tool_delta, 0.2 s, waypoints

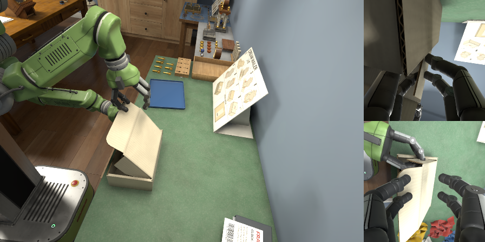R -105 437 505, 25 97 7, 97 -25 3, 47, tips 19 -30 146, 18 32 147, -18 33 147, -18 -31 147. L -88 568 544, 92 2 -39, 39 2 92, 0, tips 18 6 146, 18 -7 146, -18 -8 147, -18 5 146. Base. Camera 1495, 8 70 71, 99 -12 0

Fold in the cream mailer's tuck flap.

R500498504500500500503t500498501m500500500r500498500 L498500501500500499501t500484492i500532477m500535474r500476488 B500500500
